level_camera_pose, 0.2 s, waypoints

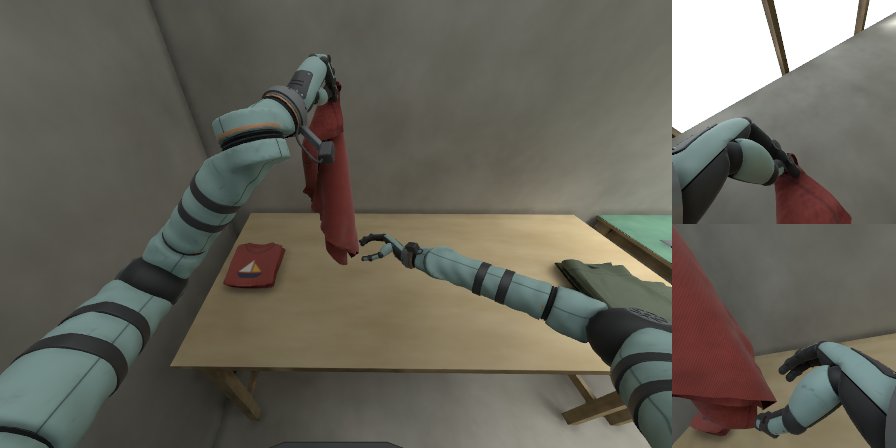R 81 458 460, -93 37 1, 1 0 100, 52, tips 13 7 104, 18 72 105, 4 72 105. L -4 62 451, 40 35 85, -15 94 -31, 0, tips 9 -48 98, 16 -30 100, 3 -56 104. Base. Head 0 36. Camera 683, 0 62 78, 100 0 0
R520614365407537501501500600052t500500500i500500500m500500500 L499516363540535585485594469000t500500500i500500500m500500500 B500500500 E500500

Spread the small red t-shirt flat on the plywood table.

R516616365407537501501500600052 Lt508482488i498513491m501507498
